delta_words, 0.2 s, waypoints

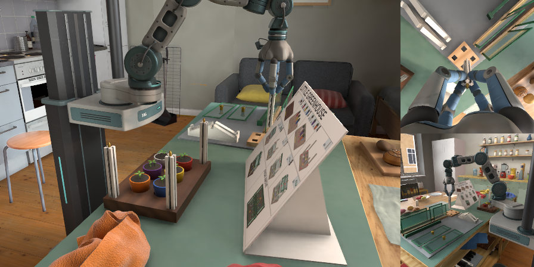R 250 228 1068, 1 100 0, 95 0 -31, 12, tips 0 -15 156, 15 0 157, 0 15 157, -15 0 157. Base. Camera 1234, 0 35 94, 100 -1 0

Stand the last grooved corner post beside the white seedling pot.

R left 86 up 13 near 40 tipaway 0 close 12t500519489i471500480m500470479r531500479 B500500500
